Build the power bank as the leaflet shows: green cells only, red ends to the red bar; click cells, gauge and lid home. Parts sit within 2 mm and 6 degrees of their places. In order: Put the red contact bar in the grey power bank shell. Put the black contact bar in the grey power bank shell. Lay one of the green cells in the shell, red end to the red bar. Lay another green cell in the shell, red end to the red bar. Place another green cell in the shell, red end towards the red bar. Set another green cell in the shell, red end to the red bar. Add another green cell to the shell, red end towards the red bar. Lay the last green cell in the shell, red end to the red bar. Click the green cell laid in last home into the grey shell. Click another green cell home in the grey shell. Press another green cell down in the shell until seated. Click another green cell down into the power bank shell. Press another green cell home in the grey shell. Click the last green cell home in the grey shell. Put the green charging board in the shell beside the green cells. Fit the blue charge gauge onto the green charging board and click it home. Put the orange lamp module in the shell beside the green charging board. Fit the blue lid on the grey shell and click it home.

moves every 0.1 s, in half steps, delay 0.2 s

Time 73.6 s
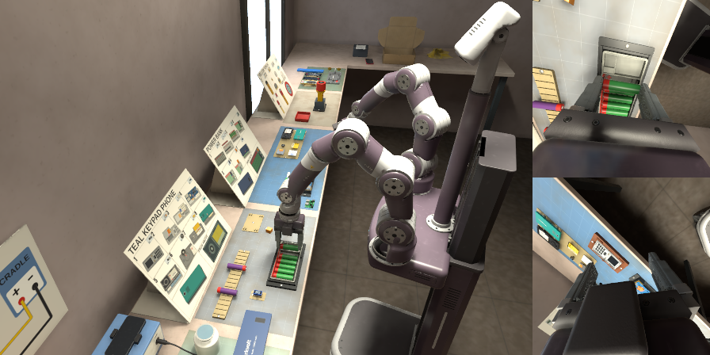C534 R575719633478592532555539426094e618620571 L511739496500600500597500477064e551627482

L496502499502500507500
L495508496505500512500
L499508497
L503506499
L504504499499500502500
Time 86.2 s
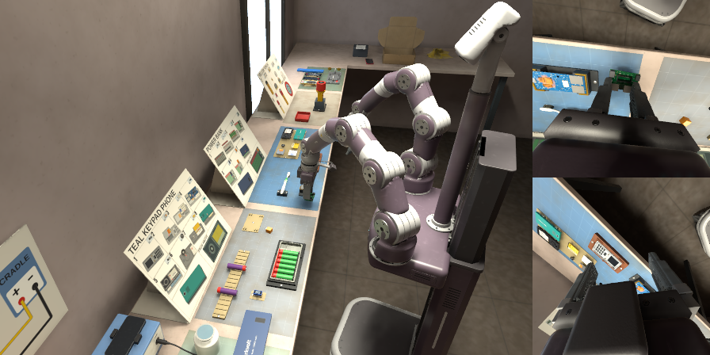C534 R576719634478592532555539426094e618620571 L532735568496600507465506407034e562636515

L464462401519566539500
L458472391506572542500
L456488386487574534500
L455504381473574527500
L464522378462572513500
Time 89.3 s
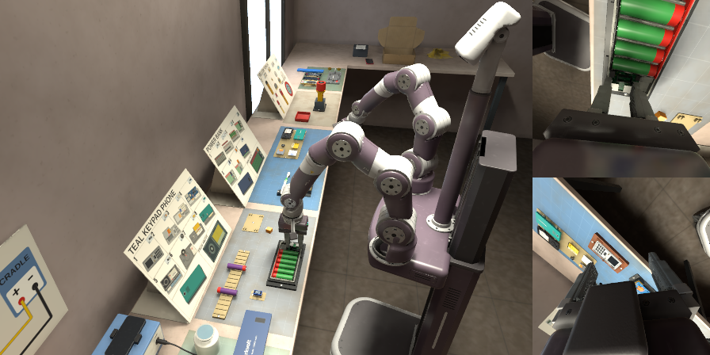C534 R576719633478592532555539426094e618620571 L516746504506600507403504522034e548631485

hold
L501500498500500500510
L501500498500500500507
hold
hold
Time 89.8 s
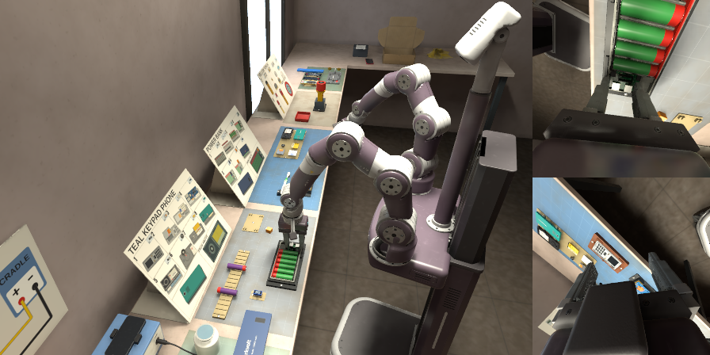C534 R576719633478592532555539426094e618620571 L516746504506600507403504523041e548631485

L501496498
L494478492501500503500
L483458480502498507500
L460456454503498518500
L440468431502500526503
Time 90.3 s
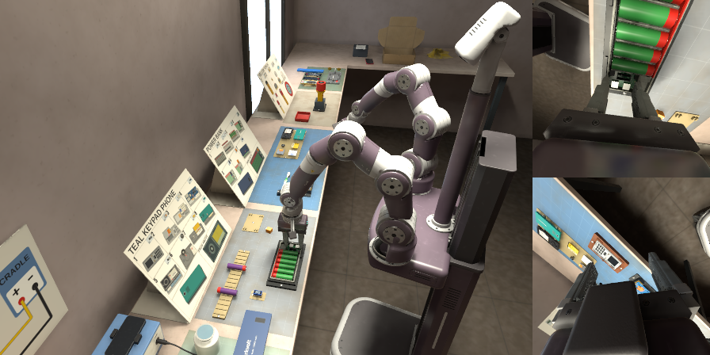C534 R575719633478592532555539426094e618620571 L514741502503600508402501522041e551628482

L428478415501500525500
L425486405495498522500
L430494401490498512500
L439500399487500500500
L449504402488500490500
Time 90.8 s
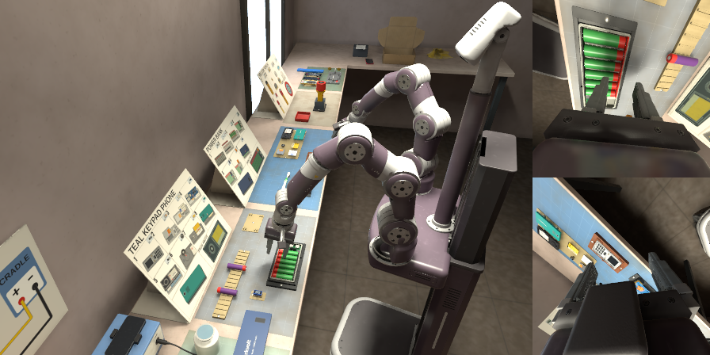C534 R576719633478592532555539426094e618620571 L498736483486599508404484521044e552626474

L456508407491500482500
L467508423493500481500
L479508445496500486500
L492504472496500492500
hold
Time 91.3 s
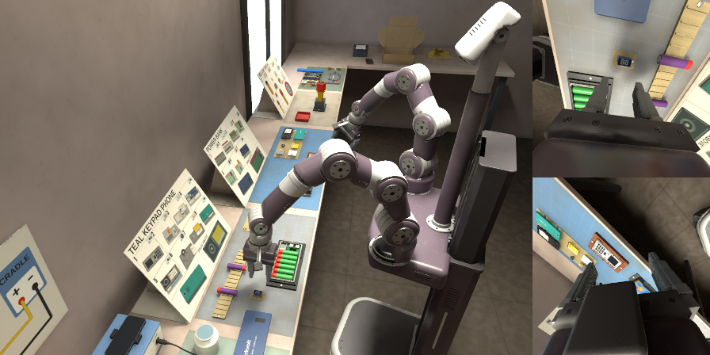C534 R575719633478592532555539426094e618620571 L486738459499600501402499522044e538634463

hold
hold
hold
hold
hold
L502498501
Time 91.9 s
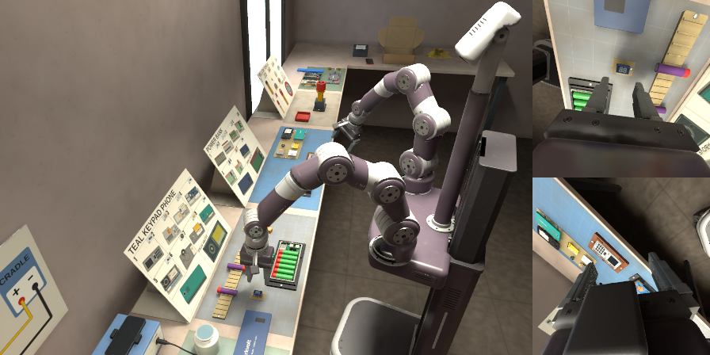C534 R576719633478592532555539426094e618620571 L485738458500600500403500522044e537635463

hold
L502498501
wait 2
L500518487
L497538476502500501500
L496548478
L500544487
L502524494
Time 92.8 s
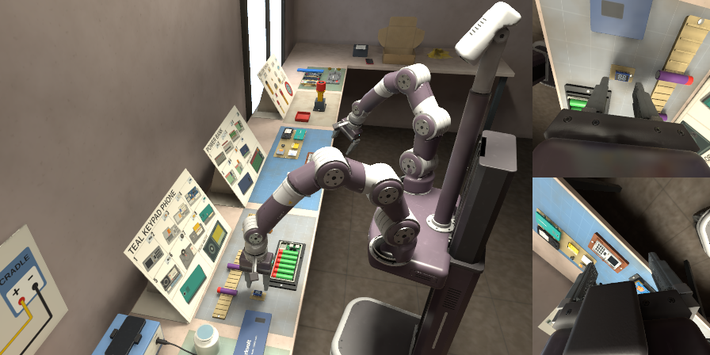C534 R576719633478592532555539426094e618620571 L485745455500600501402500522044e533639461

hold
hold
hold
L502498501500500500460
L502498501500500500460
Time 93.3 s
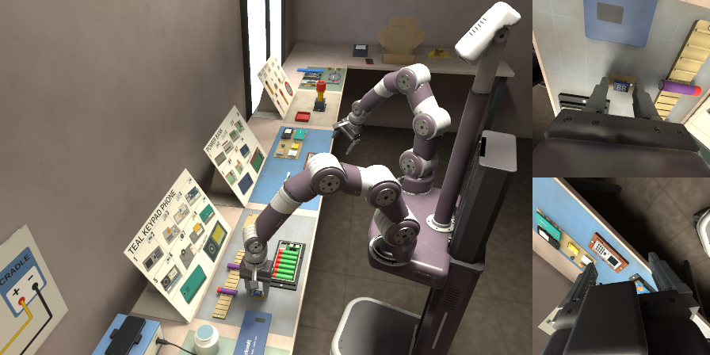C534 R576719633478592532555539426094e618620571 L485748454500600501403500522044e532641460

L502498501500500500468
hold
L503494499
L503474499
L501448503499500502500
L505428512498500506500
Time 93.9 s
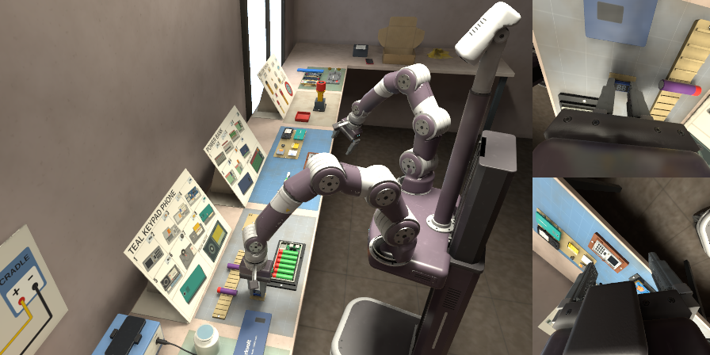C534 R576719633478592532555539426094e618620571 L485748454500600501403500522025e533639460

L510422528498500512500
L518432556500500527500
L527448582501500538500
L535464597506500535500
L539474604510500528500
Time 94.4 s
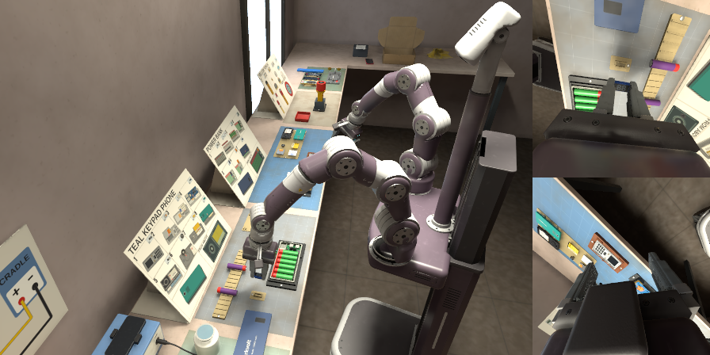C534 R576719633478592532555539426094e618620571 L487731463485599499404485522025e550626467

L545490604511502512500
L553506600509502497500
L561522594505502483500
L567536588503502471500
L569544580498500466500
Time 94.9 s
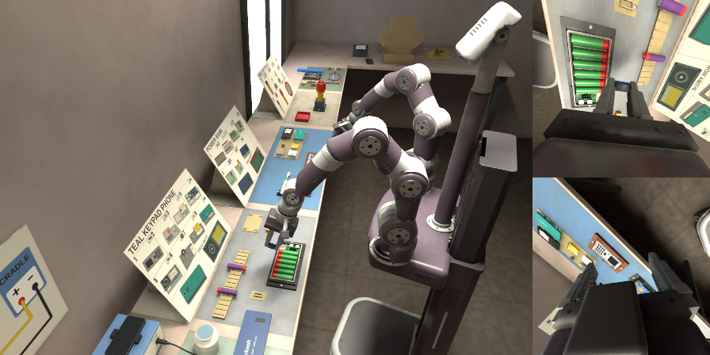C534 R576719633478592532555539426094e618620571 L499727489471596505407471521025e561622476

L567546569494500467500
L554538550494500473500
L539528535493500481500
L522514517497500491500
hold
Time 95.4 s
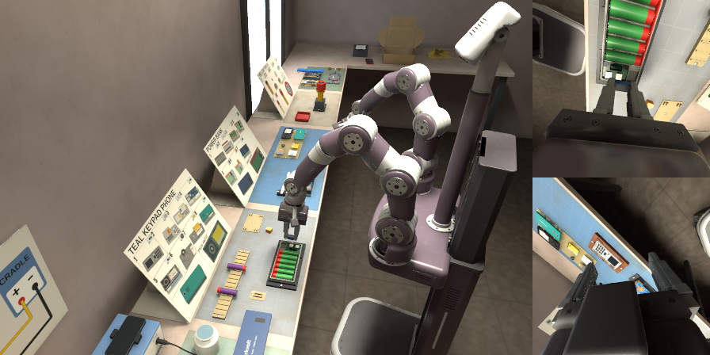C534 R576719633478592532555539426094e618620571 L514737506495600501403495522025e555626485

L503500499501500498500
hold
L500498500
L499498496
L496502480
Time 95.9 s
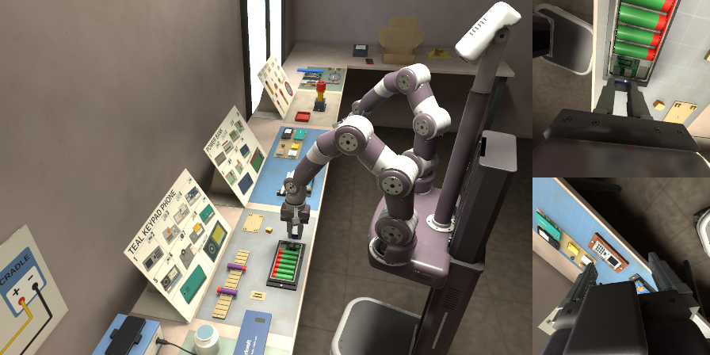C534 R576719633478592532555539426094e618620571 L517739509500600499402500522025e554627488

L492506464502500501500
L493510462
L495514469
L497516482
L500514494
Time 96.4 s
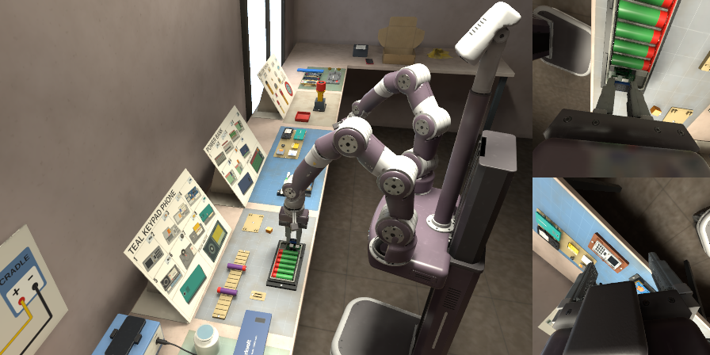C534 R576719633478592532555539426094e618620571 L515741502500600501402500522025e552628485

L501512498
L503510499
L501510498
L501510498
hold
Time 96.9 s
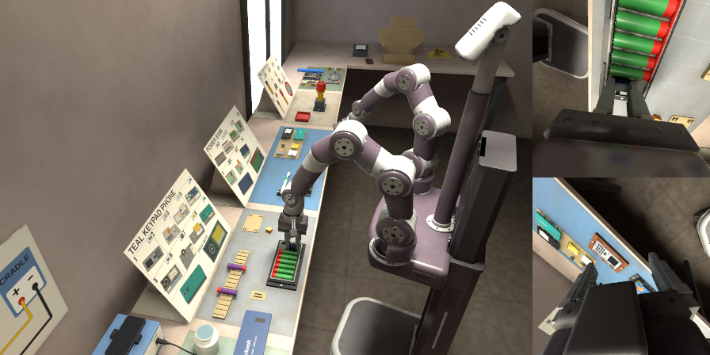C534 R576719633478592532555539426094e618620571 L514745501500600500403500522025e550630485

hold
hold
L502508501
L503514499
L503518499
L503522499
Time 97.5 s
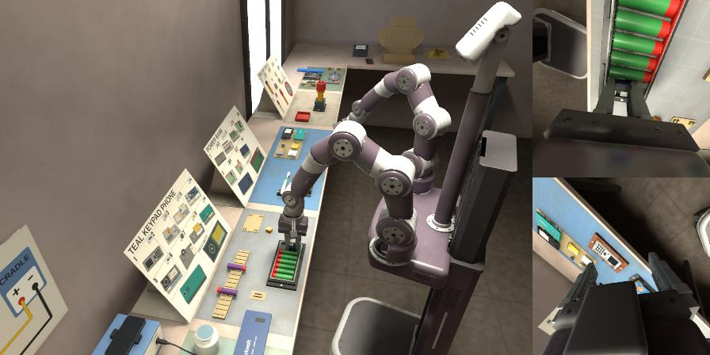C534 R576719633478592532555539426094e618620571 L514746501499600500402499522025e549630485

hold
L501520498
L501512498
L501504498
hold
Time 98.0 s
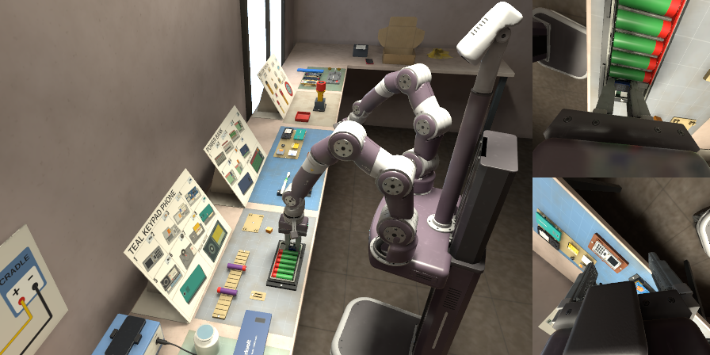C534 R576719633478592532555539426094e618620571 L514746501499600500403499522025e549631485

L501504498
hold
hold
L501504498500500500510
L501504498500500500508
hold
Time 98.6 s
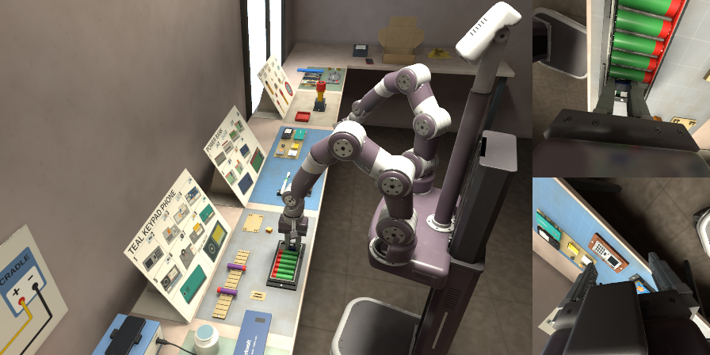C534 R576719633478592532555539426094e618620571 L514746501500600500403500522033e549631485

hold
L499488504500496500500
L493468510502488501500
L477454528503466503500
L454454553506436508500
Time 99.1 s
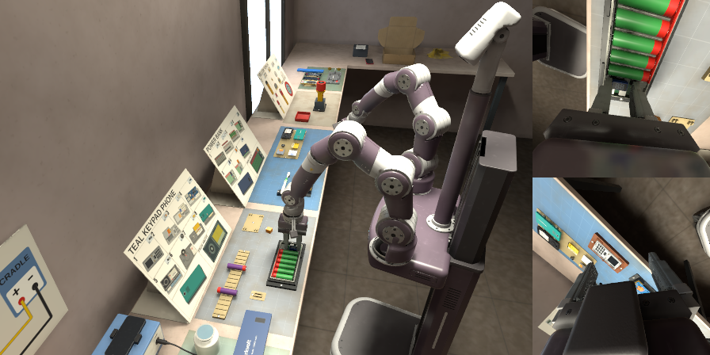C534 R576719633478592532555539426094e618620571 L514744502499600501402499518033e551629485

L439470569506414506503
L432486577506404502500
L432496579505404497500
L437504575502406494500
L447510563500418494500
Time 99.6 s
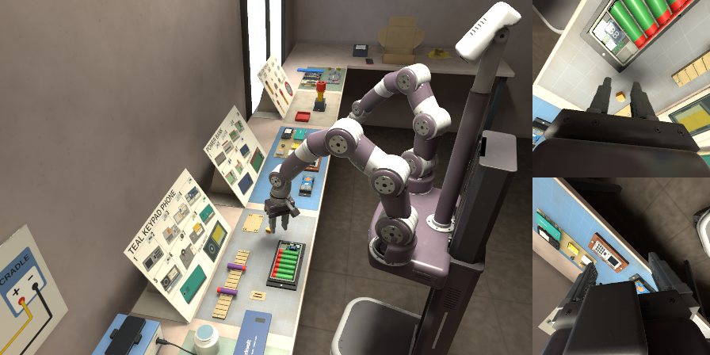C534 R576719633478592532555539426094e618620571 L498737520496600502416497446036e546633493

L460510548497438495500
L476506530499460496500
L490502512
L499500502502496501500
hold
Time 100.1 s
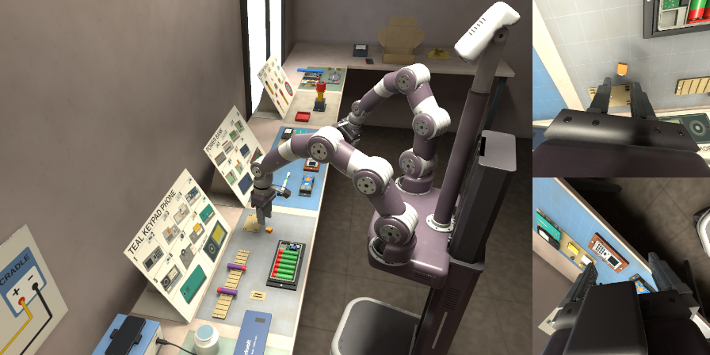C534 R576719633478592532555539426094e618620571 L489739531500600500451500413036e537642500

hold
L513520491
L526538485500498500500
L523546486
L513542491
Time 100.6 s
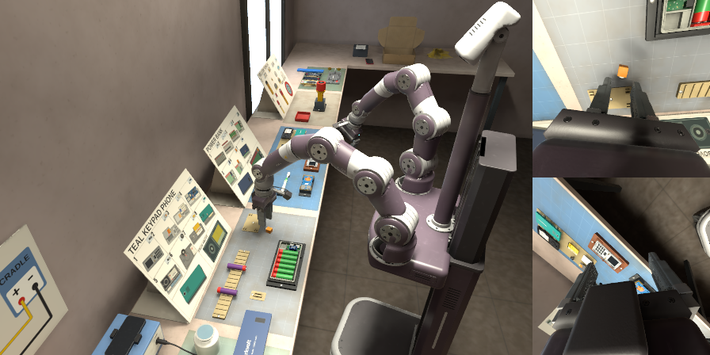C534 R576719633478592532555539426094e618620571 L492743530500600500452500412036e538643500

L506526495
hold
L501500498
hold
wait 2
L503498499499500502464
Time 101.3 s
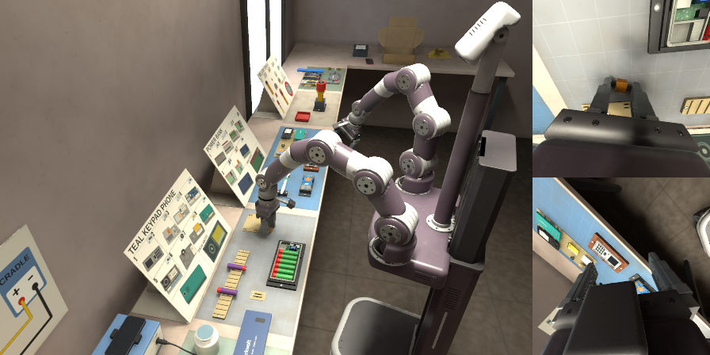C534 R576719633478592532555539426094e618620571 L493749529500600500452500412036e537645501

hold
L501498498500500500500
L501498498
L501484498500502500500
L503458497500504500500
L509438484500524500500
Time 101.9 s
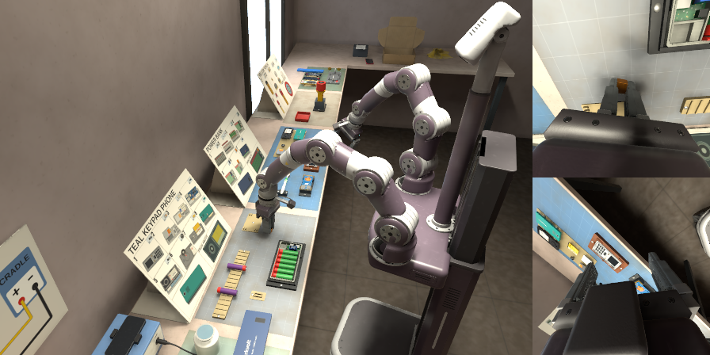C534 R576719633478592532555539426094e618620571 L493749529500600500452500412017e537644501

L522434463500558500500
L532448445500586500500
L536474438501598498500
L537498434501602498500
L537516436500600500500
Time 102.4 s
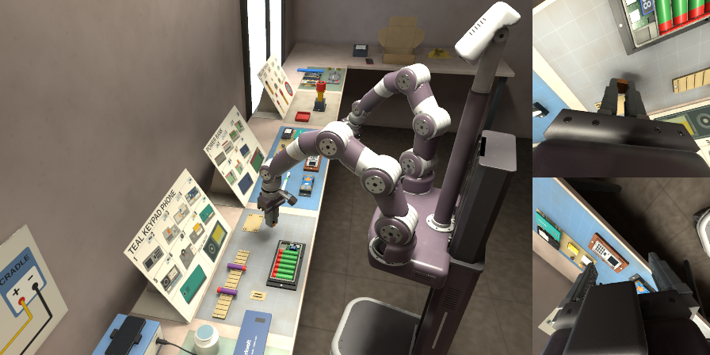C534 R576719633478592532555539426094e618620571 L498735520499600501417499444017e545633492

L532522443498590499500
L524520455498570499500
L517514472500544500500
L508506488500518500500
L503500497
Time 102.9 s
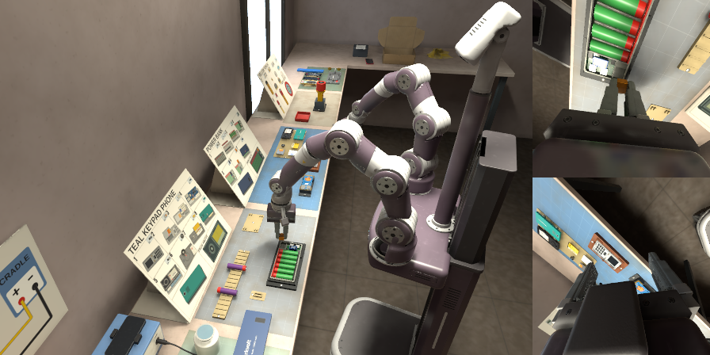C534 R576719633478592532555539426094e618620571 L506740506500600501402500518017e548630486

hold
hold
L503508497493500502500
L506518495487502502500
L505520497489502503500
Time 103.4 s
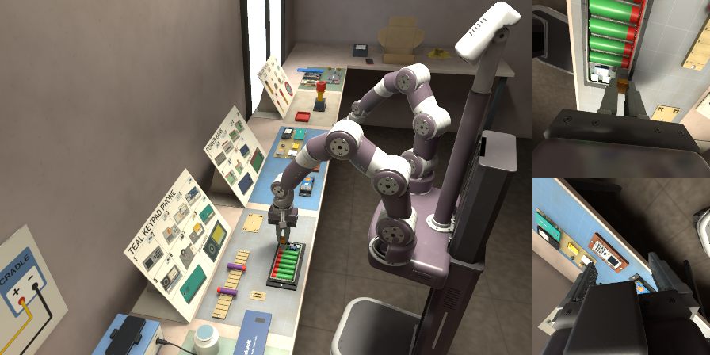C534 R576719633478592532555539426094e618620571 L506741505500600498403500522017e548631487

L502518501493500502500
L499512504
L496504505
L498504506508500500500
L499506504513500498500
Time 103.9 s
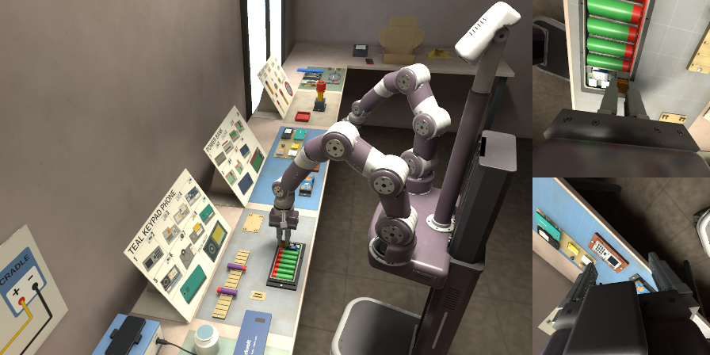C534 R576719633478592532555539426094e618620571 L506745506499600492403500523017e546633490

L499504502513500498500
L502502501509500499500
hold
L502500501
hold
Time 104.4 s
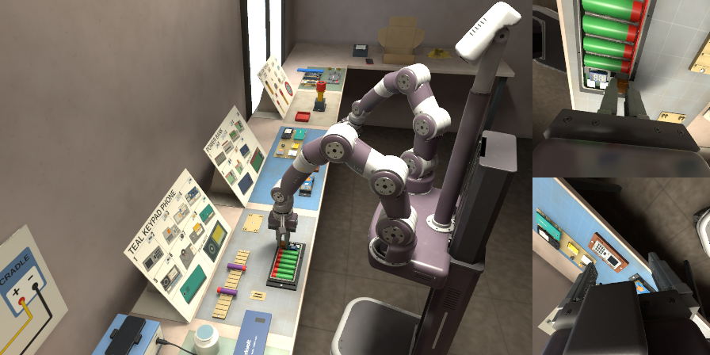C534 R576719633478592532555539426094e618620571 L506746506500600500403500523017e545634488

hold
L502500501500500500510
L501500503500500500507
hold
L500500500
L501486498
L499460496
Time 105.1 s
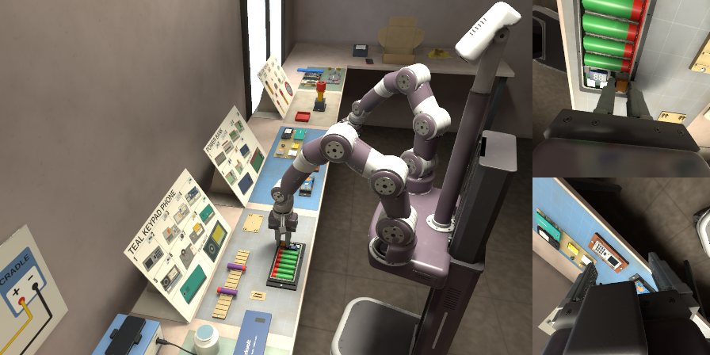C534 R576719633478592532555539426094e618620571 L506746506500600500403500523024e545634488

L489442480503500509540
L471438453507498523540
L454446427511498533540
L447460408507498538530
L451472395500498535500
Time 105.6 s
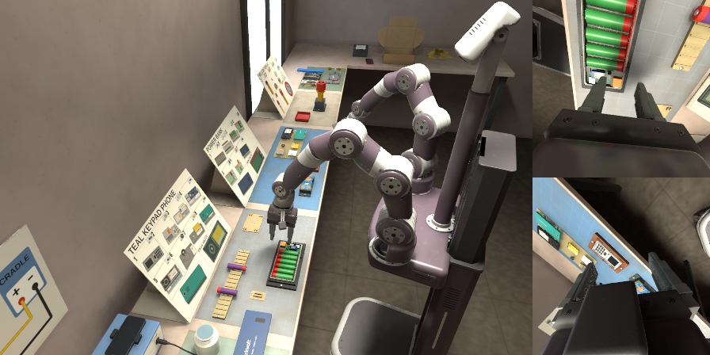C534 R576719633478592532555539426094e618620571 L501734500489599504403488522075e553626480

L463482388494498527500
L475488384490496518500
L485496378487496509500
L488498377486496504500
L484500376486496504500
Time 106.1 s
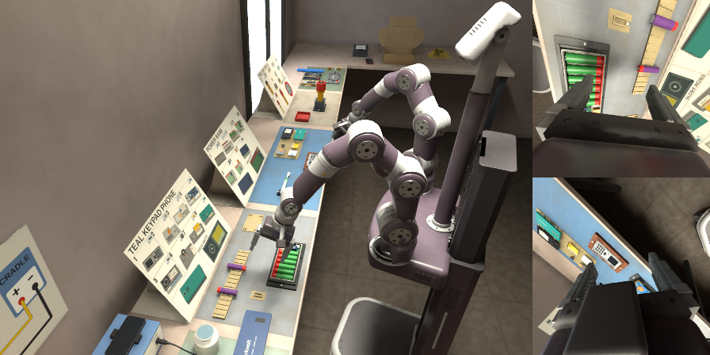C534 R576719633478592532555539426094e618620571 L491729471465594502408466521094e558623468

L481502379487496502500
L477504378487496500500
L476512382490496493500
L477524386496496480500
L479536391504498468500
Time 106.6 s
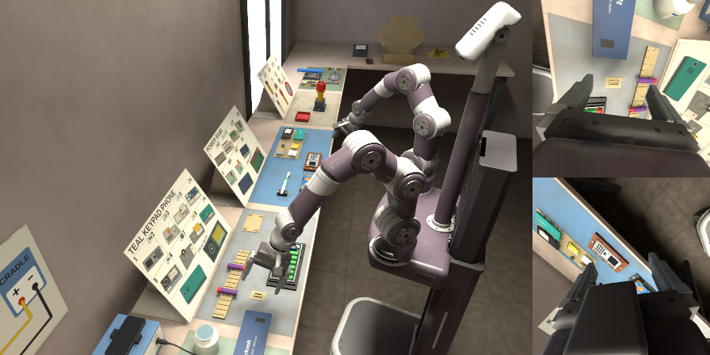C534 R576719633478592532555539426094e618620571 L486729440464593491408467522094e552627457

L485544401510498461500
L490544417512498462500
L494534439511498470500
L497520463508500481500
L500508485502500492500
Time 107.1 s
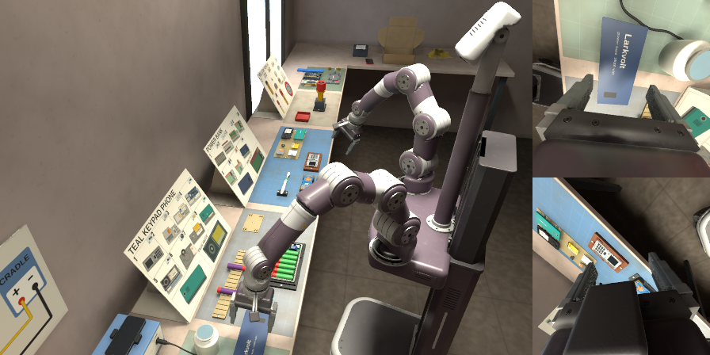C534 R575719633478592532555539426094e618620571 L481739414494600498402495519094e534643440

hold
hold
hold
hold
L504518501
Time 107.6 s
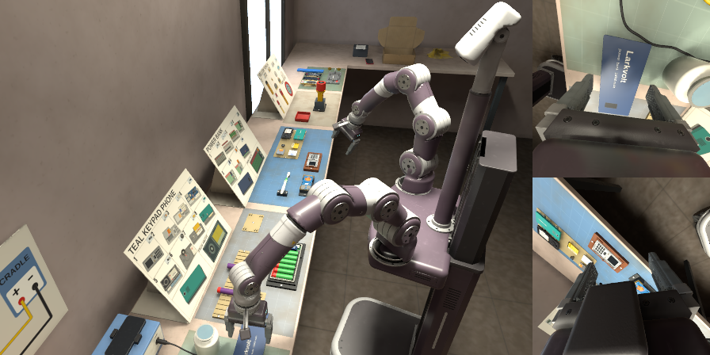C534 R576719633478592532555539426094e618620571 L481741411500600500402500519094e532646439

L504538501
L504544501
L504538501500500500500
L503522503
hold
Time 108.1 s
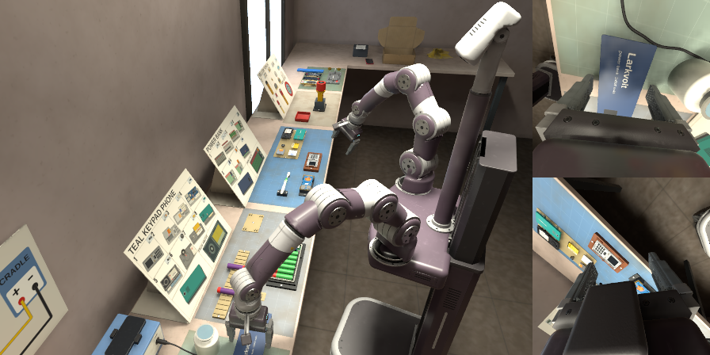C534 R576719633478592532555539426094e618620571 L481748411500600500402500519094e530649438

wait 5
L502496501
hold
hold
hold
L502498501500500500460
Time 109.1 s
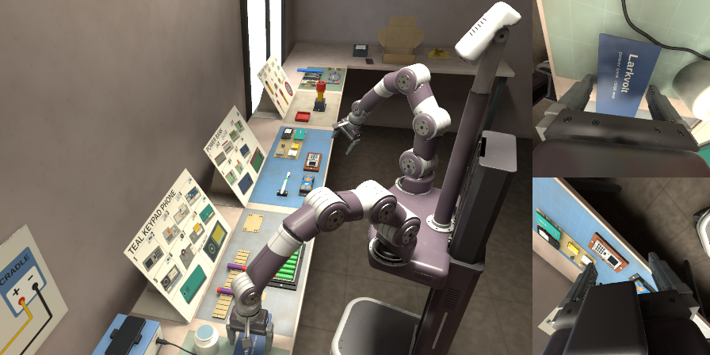C534 R576719633478592532555539426094e618620571 L481751412500600500402500519094e530651437

L502498501500500500460
L502498501500500500460
L502498501500500500490
L502482501500500500490
L502456501500500500490
L506430508496500505500
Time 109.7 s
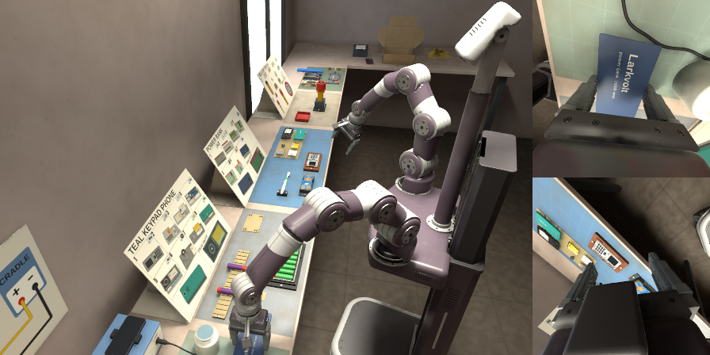C534 R575719633478592532555539426094e618620571 L481750412500600500402500519079e530650438

L514416523494500513500
L525418548488500524500
L535434576484502537500
L541452597486502540500
L545466604494502532500
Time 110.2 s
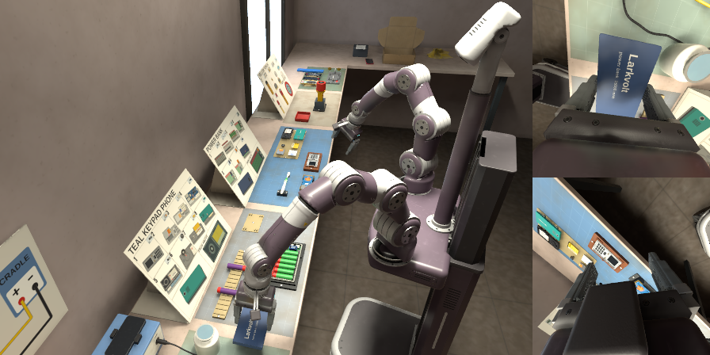C534 R575719633478592533555539426094e618620571 L485731421482598492403484520079e545631449

L547478611502504520500
L546490615508504509500
L547498617511504499500
L552506617514504490500
L556514616514504483500
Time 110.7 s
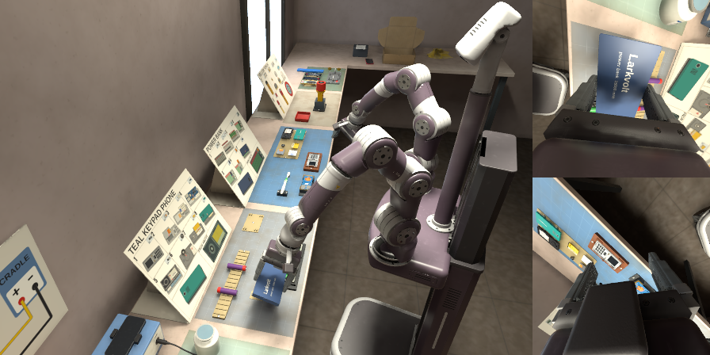C534 R576719633478592532555539426094e618620571 L496726447465593491408468522079e561622461

L564524612513504477500
L569532601509502469500
L574538592505502464500
L566538577502502467500
L552530556499500475500
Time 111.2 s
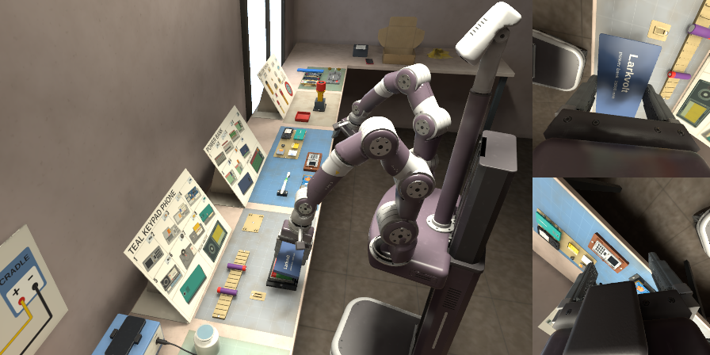C534 R576719633478592532555539426094e618620571 L512732476484599500404484522079e565620470

L534518533499500483500
L517508514
hold
hold
hold
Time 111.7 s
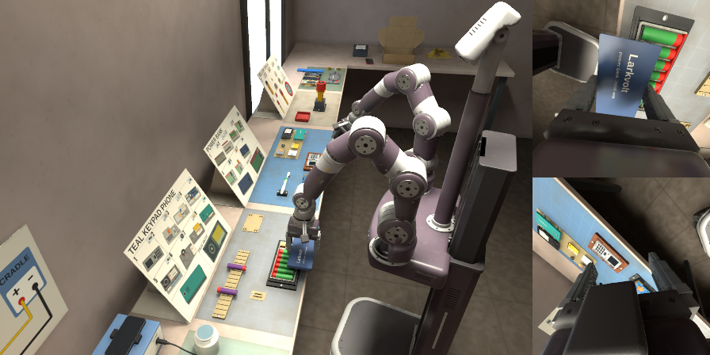C534 R576719633478592532555539426094e618620571 L522738487500600499403500523079e560623476

hold
hold
L500500500
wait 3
L481500494503500499500
L460502488503500497500
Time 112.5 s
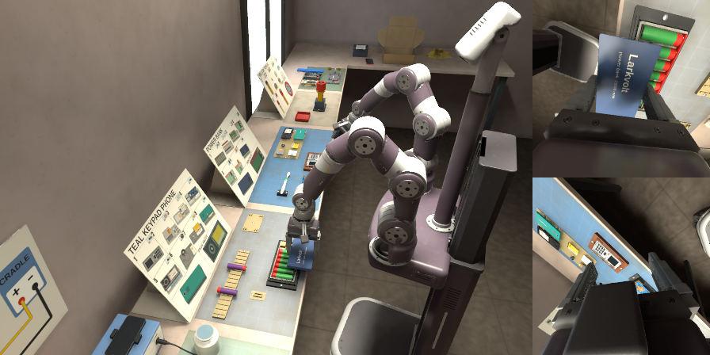C534 R576719633478592532555539426094e618620571 L522738487500600499403500523079e560623476

L446504485502500494500
L442506484501500496500
L454514488503500499500
L471522491
L489522496500500500500
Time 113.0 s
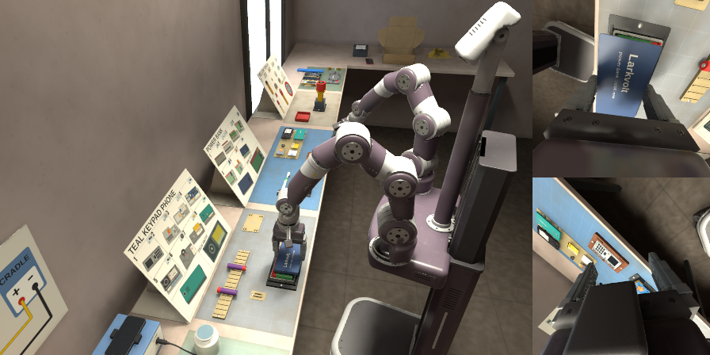C534 R575719633478592532555539426094e618620571 L509740484504600502403503523079e549628475

L499520497501500498500
L501514498
L503510499
L506508502
L509508505
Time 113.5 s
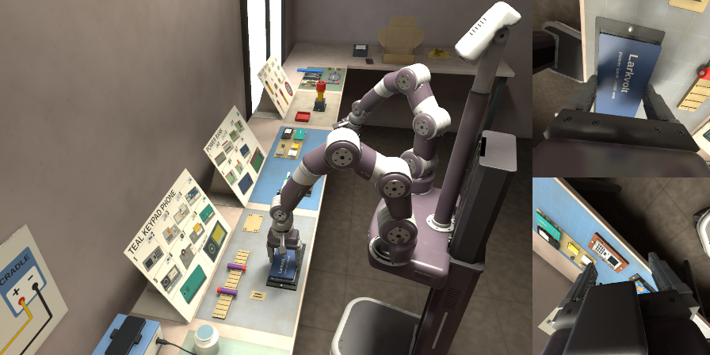C534 R576719633478592532555539426094e618620571 L507744483505600501403505523079e544631476

L507508504503500505500
L505510504503498509500
L502506501
L500506500
hold
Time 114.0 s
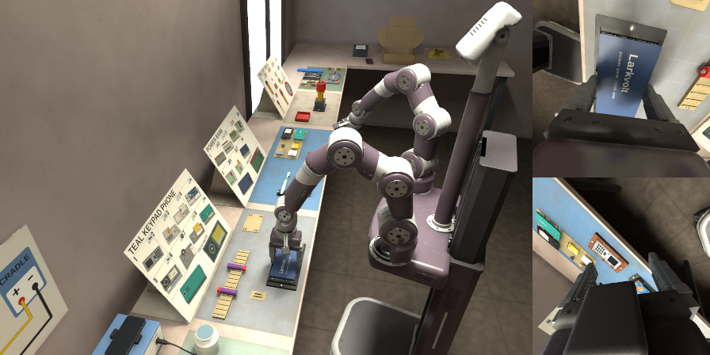C534 R576719633478592532555539426094e618620571 L508745483500600501403500522079e546631476

hold
L500510500
L500514500
L500520500
L500522500
L500522500
hold
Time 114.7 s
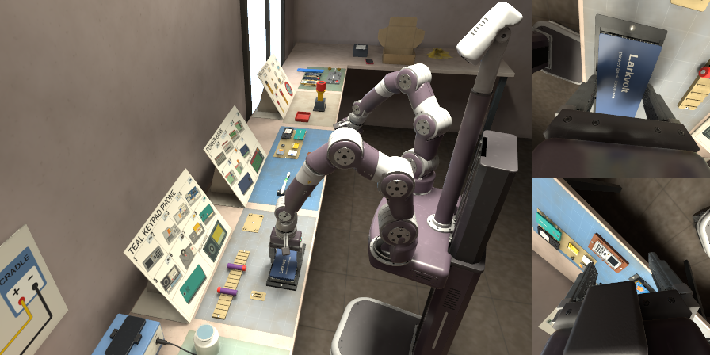C534 R576719633478592532555539426094e618620571 L508746483500600501403500522079e545631476

L500514500
L500506500
L500504500
hold
hold
L500504500500500500515
